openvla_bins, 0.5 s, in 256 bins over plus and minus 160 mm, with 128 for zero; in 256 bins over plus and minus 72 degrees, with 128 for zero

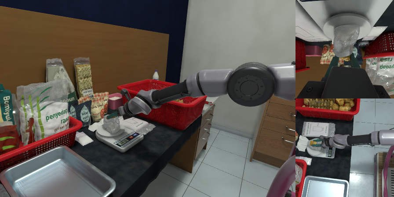R -184 92 859, -69 31 65, -65 12 -75, 29. Camera 472, 5 -95 -31

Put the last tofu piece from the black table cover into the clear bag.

128 128 128 128 128 128 91
